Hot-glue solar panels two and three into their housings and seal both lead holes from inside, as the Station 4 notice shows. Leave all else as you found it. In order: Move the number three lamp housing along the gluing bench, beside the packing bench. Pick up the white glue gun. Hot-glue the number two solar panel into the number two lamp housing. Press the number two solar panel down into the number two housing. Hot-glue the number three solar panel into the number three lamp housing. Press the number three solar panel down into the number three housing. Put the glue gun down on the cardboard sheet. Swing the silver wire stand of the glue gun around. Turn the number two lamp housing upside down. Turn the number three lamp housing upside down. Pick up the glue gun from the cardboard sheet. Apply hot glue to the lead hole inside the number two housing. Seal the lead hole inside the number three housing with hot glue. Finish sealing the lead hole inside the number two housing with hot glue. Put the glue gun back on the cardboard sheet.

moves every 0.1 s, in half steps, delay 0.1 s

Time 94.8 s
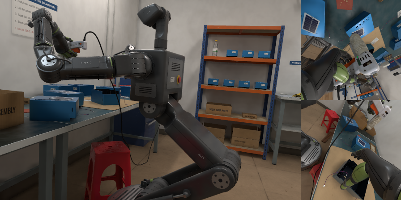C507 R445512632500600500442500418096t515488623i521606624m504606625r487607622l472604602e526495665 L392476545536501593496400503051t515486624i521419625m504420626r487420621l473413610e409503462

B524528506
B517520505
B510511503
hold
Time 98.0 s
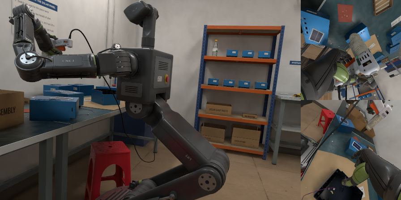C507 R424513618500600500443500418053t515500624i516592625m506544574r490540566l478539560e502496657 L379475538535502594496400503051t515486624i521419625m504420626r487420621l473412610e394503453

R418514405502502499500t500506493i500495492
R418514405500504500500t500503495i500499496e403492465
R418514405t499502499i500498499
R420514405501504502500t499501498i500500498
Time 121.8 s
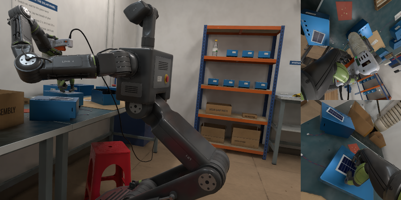C507 R380539575500600499459499409020t517523606i517571607m506543574r490540566l478539559e454505629 L380476536543498590494400501051t515486624i521420626m503420626r488420622l473412609e394504453

R503484501 L503496501
R504466500
R504450500t500500499i500498499
R504452500i501496498
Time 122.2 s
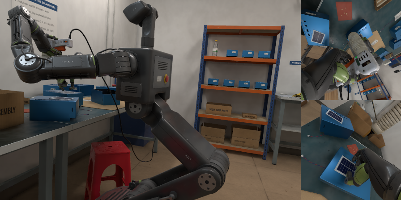C507 R380534575500600500459500409023t517522607i516576610m506543574r490540566l478539559e453504629 L380476536543498590494400501051t515486624i521420626m503420626r488420622l473412609e394504453

R503466501i501496498
R501484502
hold
hold
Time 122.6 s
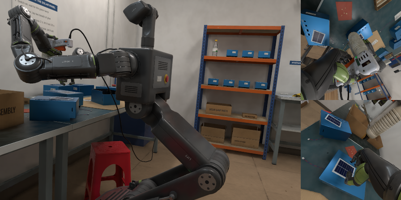C507 R380529575500600500459500409021t517522606i517572608m506543574r490540566l478539559e452500629 L380476536543498590494400501051t515486624i521420626m503420626r488420622l473412609e394504453

hold
B499500502
B498498511
B495496524
B492494537
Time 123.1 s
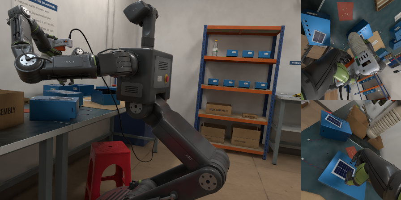C507 R380529573500600500461500408021t517522606i517571608m506543574r490540566l478539559e452500629 L381476533541498591494400501051t515486624i521420626m504420626r488420622l473412609e396504452

B489492549
B487490559
B485488567
B484487572
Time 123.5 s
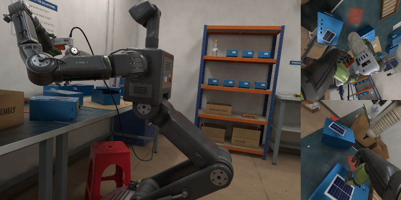C507 R380529555500600500476500403021t517522606i517571608m506543574r490540566l478539559e443500622 L387476516527498596495400500051t515486624i521420626m504420626r488420622l473412609e412504439

B484487576
B484487577
R502498502 B484487575
Li499507499m501507499r499501500 B484488570
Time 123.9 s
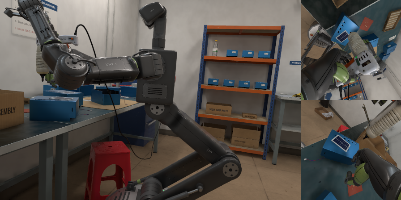C507 R384529530500600500498500400021t517522606i517571608m506543574r490540566l478539559e431500610 L400476494504498600495400498051t515486624i521420626m504420626r488420622l473412609e441504425

B486489564
B488490556
B490492546
B492494534
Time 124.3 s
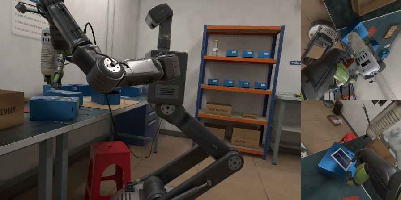C507 R393529511500600500517500401021t517522606i517571608m506543574r490540566l478539559e424500597 L415476478486498599495400497051t515486624i521420625m504420626r487420622l473412609e469504417

B495497521
hold
hold
hold
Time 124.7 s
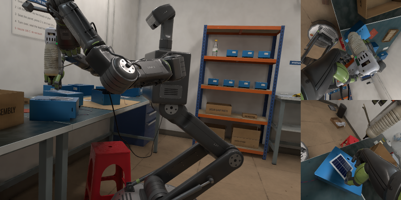C507 R396529506500600500522500402021t517522606i517571608m506543574r490540566l478539559e422500592 L419476474481498598495400497051t515486624i521420625m504420626r487420622l473412609e480504416

hold
hold
hold
hold
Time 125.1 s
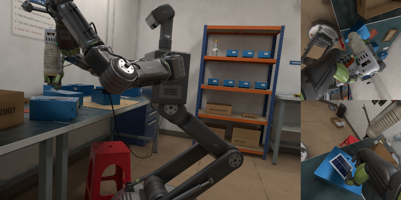C507 R395529506500600500522500402021t517522606i517571608m506543574r490540566l478539559e422500592 L419476474481498598495400497051t515486624i521420625m504420626r487420622l473412609e479504416

hold
hold
hold
hold
